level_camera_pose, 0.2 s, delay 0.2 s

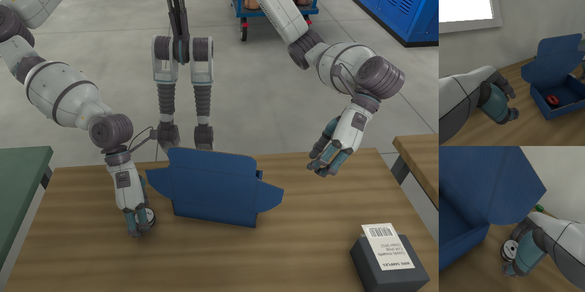R -218 716 454, 9 100 2, 16 0 -99, 68, tips 21 14 153, 30 102 154, 6 103 154. L 244 577 528, -46 89 3, 19 7 98, 27, tips 21 -34 153, 30 -82 154, 6 -82 154. Base. Camera 1542, -1 70 71, 100 1 0
R445679363509600502516500401068t500500500i500500500m500500500 L561644382454589503519507598027t500500500i500500500m500500500 B500500500

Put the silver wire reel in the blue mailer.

R445679363509600502516500401058t500505500i500495500m500495500 Lt501500500m500499500
